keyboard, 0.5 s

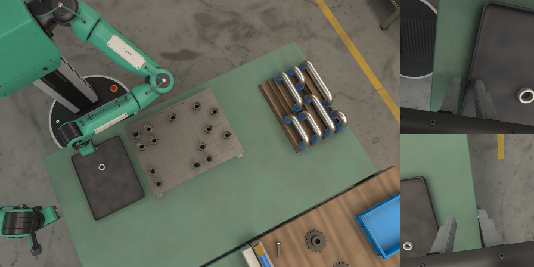R -538 1091 -50, -1 100 0, -88 -1 -47, 35. L -459 1198 241, -1 100 1, 45 1 -89, 22. Base. Camera 2081, -1 97 24, 100 1 0

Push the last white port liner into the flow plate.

L> r32 s1
